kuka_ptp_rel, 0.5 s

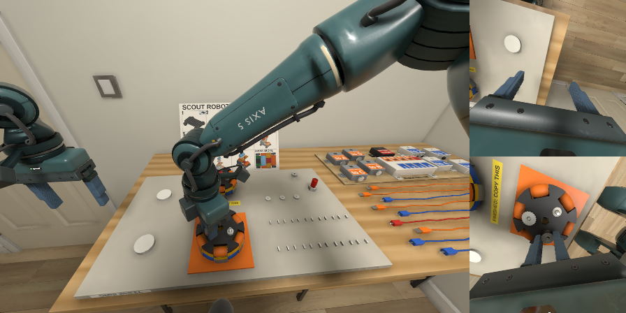R joints 137 -3 -125 106 -43 53 132, 342 39 90, 0 0 -100, -83 -56 0, 22. L joints 109 71 -90 114 -77 104 -134, 385 323 158, 0 0 -100, -1 100 0, 90. Torso joints 297. Base. Head -4 32. Camera 119 -6 426, 84 -6 -53, -7 -100 0

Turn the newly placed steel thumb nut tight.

R: PTP_REL {A1 0.10, A2 0.00, A3 -0.04, A4 0.13, A5 -0.04, A6 -0.22, A7 0.27}
R: GRIP(32.2)
